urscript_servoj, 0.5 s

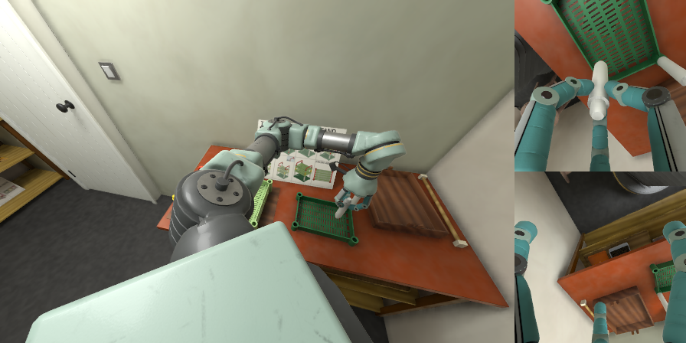R joints 92 36 -78 116 -127 126 127, 430 -140 321, 0 0 -100, 0 100 0, 142, tips 0 -82 147, 71 41 147, -71 41 147. L joints 66 49 -65 108 -147 125 63, 469 270 198, -1 0 -100, 61 80 -1, 15, tips 0 14 145, 14 -8 146, -14 -9 146. Torso joints 442. Base. Head 67 46. Camera 58 76 699, 26 65 -72, 92 -38 0
servoj([1.6052, 0.6198, -1.3661, 2.0245, -2.2214, 2.1948, 2.2157]) # right
rq_move(0) # right
set_thumb([0.000, -0.082, 0.147]) # right
set_index([0.071, 0.041, 0.147]) # right
set_middle([-0.071, 0.041, 0.147]) # right
servoj([1.1539, 0.8596, -1.1408, 1.8876, -2.5576, 2.1830, 1.1030]) # left
rq_move(227) # left
set_thumb([0.000, 0.014, 0.145]) # left
set_index([0.014, -0.008, 0.146]) # left
set_middle([-0.014, -0.009, 0.146]) # left
set_torso([0.442])
set_base([0.000, 0.000, 0.0000])
set_head([1.1780, 0.7943])

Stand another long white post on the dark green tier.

servoj([1.6094, 0.6194, -1.3639, 2.0255, -2.2184, 2.1982, 2.2163]) # right
servoj([1.2019, 0.6276, -1.2678, 1.7024, -2.5587, 2.0743, 1.2288]) # left
rq_move(207) # left
set_thumb([0.000, -0.015, 0.125]) # left
set_index([-0.022, 0.013, 0.114]) # left
set_middle([0.022, 0.011, 0.114]) # left
set_torso([0.440])
set_base([0.000, 0.000, -0.0002])
set_head([1.1752, 0.7949])
